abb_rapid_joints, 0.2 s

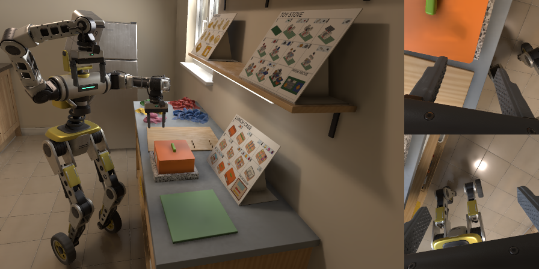R joints 152 27 -129 75 141 -103 35, 421 -198 453, 0 0 -100, 0 -100 0, 110. L joints 91 28 -78 86 -91 101 18, 489 114 204, 2 0 -100, -65 -76 -1, 60. Torso joints 392. Base. Camera 1403 -863 697, -51 78 -37, 82 57 7
T_ROB_R: MoveAbsJ [152.4,27.3,-128.7,75.2,140.9,-103.2,34.7], vmax, fine, tool0;
T_ROB_R: g_MoveTo 110.0;
T_ROB_L: MoveAbsJ [90.6,27.9,-78.3,86.5,-90.9,101.5,18.0], vmax, fine, tool0;
T_ROB_L: g_MoveTo 60.4;
Set_torso [391.6];
Set_base [0.0,0.0,0.0];

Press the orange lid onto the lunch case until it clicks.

T_ROB_R: MoveAbsJ [152.5,27.2,-128.7,74.9,140.9,-103.4,34.6], vmax, fine, tool0;
T_ROB_L: MoveAbsJ [94.3,30.3,-80.9,93.2,-85.6,101.0,23.1], vmax, fine, tool0;
Set_torso [390.3];
